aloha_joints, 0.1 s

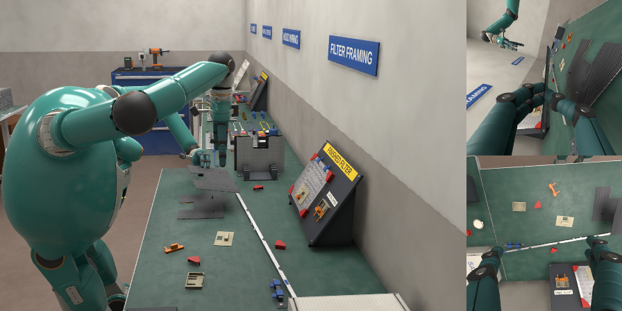R joints 104 72 -66 100 -72 103 145, 449 -236 322, 0 0 -100, 0 100 0, 126, tips 0 -75 146, 12 74 147, -12 74 147. L joints 63 81 -105 88 31 73 42, 398 267 107, 21 -98 2, -21 -6 -97, 0, tips 0 7 145, 12 -6 146, -12 -6 146. Torso joints 472. Base. Camera 410 -1377 676, 6 95 -30, 100 -6 0
[1.105, 1.405, -1.830, 1.534, 0.547, 1.277, 0.737, 0.00, 0.000, 0.007, 0.145, 0.012, -0.006, 0.146, -0.012, -0.006, 0.146, 1.817, 1.258, -1.145, 1.752, -1.250, 1.798, 2.522, 1.00, 0.000, -0.075, 0.146, 0.012, 0.074, 0.147, -0.012, 0.074, 0.147, 0.472, 0.000, 0.000, 0.000]

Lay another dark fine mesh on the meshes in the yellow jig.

[1.182, 1.398, -1.863, 1.568, 0.375, 1.197, 0.677, 0.00, 0.000, -0.007, 0.137, 0.012, 0.007, 0.141, -0.012, 0.004, 0.141, 1.814, 1.257, -1.147, 1.751, -1.251, 1.796, 2.521, 1.00, 0.000, -0.075, 0.146, 0.012, 0.074, 0.147, -0.012, 0.074, 0.147, 0.473, 0.000, 0.000, 0.000]
